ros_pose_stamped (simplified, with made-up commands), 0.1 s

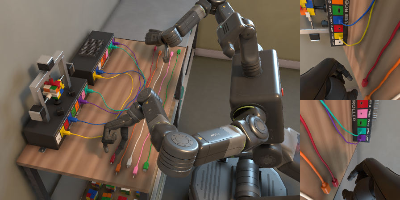R 553 -359 48, 2 -77 -64, 100 3 0, 12, tips 15 28 125, 15 66 125, 6 44 74, -10 40 66, -22 39 60. L 554 329 48, -1 77 -64, -100 -1 0, 12, tips 15 -28 124, 15 -66 126, 6 -43 74, -10 -41 66, -22 -39 59. Base. Camera 275 922 930, 16 -69 -70, -97 -23 0
right_pose: {position: {x: 0.5529, y: -0.3588, z: 0.0477}, orientation: {x: 0.631, y: 0.651, z: -0.294, w: 0.303}}
right_gripper: {position: 0.0121}
right_thumb: {thumb_x: 0.0149, thumb_y: 0.0279, thumb_z: 0.1245}
right_index: {index_x: 0.0151, index_y: 0.0662, index_z: 0.1254}
right_middle: {middle_x: 0.0062, middle_y: 0.0436, middle_z: 0.0740}
right_ring: {ring_x: -0.0100, ring_y: 0.0399, ring_z: 0.0661}
right_little: {little_x: -0.0216, little_y: 0.0387, little_z: 0.0595}
left_pose: {position: {x: 0.5537, y: 0.3288, z: 0.0478}, orientation: {x: -0.644, y: 0.637, z: 0.301, w: 0.299}}
left_gripper: {position: 0.0118}
left_thumb: {thumb_x: 0.0153, thumb_y: -0.0279, thumb_z: 0.1240}
left_index: {index_x: 0.0151, index_y: -0.0663, index_z: 0.1255}
left_middle: {middle_x: 0.0062, middle_y: -0.0432, middle_z: 0.0743}
left_ring: {ring_x: -0.0100, ring_y: -0.0405, ring_z: 0.0658}
left_little: {little_x: -0.0216, little_y: -0.0389, little_z: 0.0595}
base: {forward: 0.0000, left: 0.0000, turn_left: 0.000}

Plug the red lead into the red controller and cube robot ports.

right_pose: {position: {x: 0.5541, y: -0.3585, z: 0.0360}, orientation: {x: 0.631, y: 0.651, z: -0.294, w: 0.303}}
right_gripper: {position: 0.0071}
right_thumb: {thumb_x: 0.0149, thumb_y: 0.0308, thumb_z: 0.1240}
right_index: {index_x: 0.0151, index_y: 0.0632, index_z: 0.1249}
right_middle: {middle_x: 0.0061, middle_y: 0.0439, middle_z: 0.0741}
right_ring: {ring_x: -0.0101, ring_y: 0.0398, ring_z: 0.0661}
right_little: {little_x: -0.0213, little_y: 0.0387, little_z: 0.0595}
left_pose: {position: {x: 0.5534, y: 0.3285, z: 0.0357}, orientation: {x: -0.643, y: 0.637, z: 0.301, w: 0.299}}
left_gripper: {position: 0.0086}
left_thumb: {thumb_x: 0.0152, thumb_y: -0.0290, thumb_z: 0.1240}
left_index: {index_x: 0.0151, index_y: -0.0633, index_z: 0.1250}
left_middle: {middle_x: 0.0061, middle_y: -0.0433, middle_z: 0.0746}
left_ring: {ring_x: -0.0100, ring_y: -0.0406, ring_z: 0.0658}
left_little: {little_x: -0.0214, little_y: -0.0389, little_z: 0.0595}
